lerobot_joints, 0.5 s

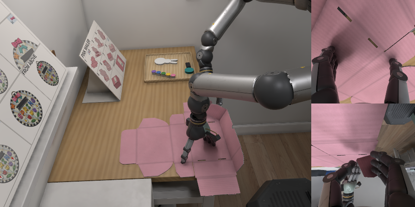R joints 84 54 -120 96 -26 28 -48, 492 -168 49, -3 70 -71, -100 -7 -2, 37, tips 0 -28 145, 23 26 146, 0 26 146, -23 28 147. L joints 83 10 -110 69 -67 2 11, 577 59 17, 0 -1 -100, 76 65 -1, 126, tips 0 76 145, 23 -74 147, 0 -74 146, -23 -74 147. Torso joints 769. Base. Camera 700 901 890, 2 -80 -60, -100 1 -6
{"right_j1.pos": 83.7, "right_j2.pos": 54.5, "right_j3.pos": -119.9, "right_j4.pos": 95.9, "right_j5.pos": -26.3, "right_j6.pos": 27.8, "right_j7.pos": -48.4, "right_grip.pos": 29, "right_thumb_x.pos": 0.0, "right_thumb_y.pos": -28.3, "right_thumb_z.pos": 145.1, "right_index_x.pos": 23.0, "right_index_y.pos": 26.0, "right_index_z.pos": 146.2, "right_middle_x.pos": 0.0, "right_middle_y.pos": 26.2, "right_middle_z.pos": 146.3, "right_ring_x.pos": -23.0, "right_ring_y.pos": 27.6, "right_ring_z.pos": 146.9, "left_j1.pos": 83.4, "left_j2.pos": 10.3, "left_j3.pos": -110.1, "left_j4.pos": 68.6, "left_j5.pos": -67.2, "left_j6.pos": 1.8, "left_j7.pos": 10.5, "left_grip.pos": 100, "left_thumb_x.pos": 0.0, "left_thumb_y.pos": 76.2, "left_thumb_z.pos": 144.6, "left_index_x.pos": 23.0, "left_index_y.pos": -74.5, "left_index_z.pos": 146.5, "left_middle_x.pos": 0.0, "left_middle_y.pos": -74.1, "left_middle_z.pos": 146.4, "left_ring_x.pos": -23.0, "left_ring_y.pos": -74.2, "left_ring_z.pos": 146.8, "t1.pos": 769.1, "forward.pos": 0.0, "left.pos": 0.0, "turn_left.pos": 0.0}

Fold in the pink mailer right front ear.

{"right_j1.pos": 87.7, "right_j2.pos": 48.0, "right_j3.pos": -122.5, "right_j4.pos": 100.0, "right_j5.pos": -24.8, "right_j6.pos": 20.2, "right_j7.pos": -57.8, "right_grip.pos": 29, "right_thumb_x.pos": 0.0, "right_thumb_y.pos": -28.3, "right_thumb_z.pos": 145.2, "right_index_x.pos": 23.0, "right_index_y.pos": 25.4, "right_index_z.pos": 146.2, "right_middle_x.pos": 0.0, "right_middle_y.pos": 26.3, "right_middle_z.pos": 146.2, "right_ring_x.pos": -23.0, "right_ring_y.pos": 24.2, "right_ring_z.pos": 146.0, "left_j1.pos": 82.3, "left_j2.pos": 9.8, "left_j3.pos": -110.9, "left_j4.pos": 68.0, "left_j5.pos": -66.3, "left_j6.pos": 0.9, "left_j7.pos": 10.2, "left_grip.pos": 93, "left_thumb_x.pos": 0.0, "left_thumb_y.pos": 69.2, "left_thumb_z.pos": 147.6, "left_index_x.pos": 23.0, "left_index_y.pos": -69.4, "left_index_z.pos": 148.6, "left_middle_x.pos": 0.0, "left_middle_y.pos": -71.2, "left_middle_z.pos": 147.6, "left_ring_x.pos": -23.0, "left_ring_y.pos": -72.0, "left_ring_z.pos": 147.4, "t1.pos": 767.6, "forward.pos": 0.1, "left.pos": 0.0, "turn_left.pos": 0.0}
